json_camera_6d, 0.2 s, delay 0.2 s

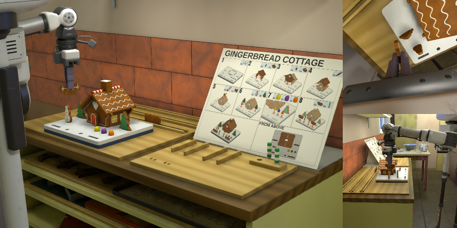R -337 -97 1814, 2 97 26, 46 22 -86, 6. Base. Camera 1360, -2 -97 -26
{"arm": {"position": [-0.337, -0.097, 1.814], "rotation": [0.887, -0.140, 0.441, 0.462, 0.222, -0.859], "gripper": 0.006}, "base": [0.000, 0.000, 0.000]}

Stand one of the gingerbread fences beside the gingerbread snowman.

{"arm": {"position": [-0.356, -0.080, 1.756], "rotation": [0.975, 0.031, -0.222, -0.223, 0.251, -0.942], "gripper": 0.000}, "base": [0.000, 0.000, 0.000]}
